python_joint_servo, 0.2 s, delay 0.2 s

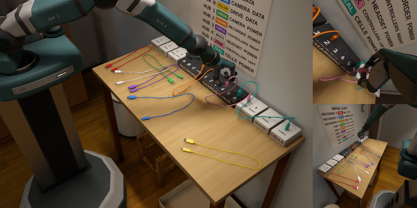R joints -62 66 68 5 -27, 404 651 112, 30 -1 -95, 12 99 3, 5, tips 17 33 106, 18 60 109, 6 45 63. Torso joints 699. Base. Camera 1039 -73 897, -62 39 -68, 56 82 -5
arm.servo_j([-1.087, 1.145, 1.185, 0.080, -0.465])
arm.gripper.move(0.005)
arm.move_thumb(0.017, 0.033, 0.106)
arm.move_index(0.018, 0.060, 0.109)
arm.move_middle(0.006, 0.045, 0.063)
torso.move(0.699)
base.move(0.000, 0.000, 0.000)

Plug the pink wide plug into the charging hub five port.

arm.servo_j([-1.127, 1.360, 0.836, 0.183, -0.652])
arm.gripper.move(0.000)
arm.move_thumb(0.018, 0.039, 0.103)
arm.move_index(0.020, 0.052, 0.105)
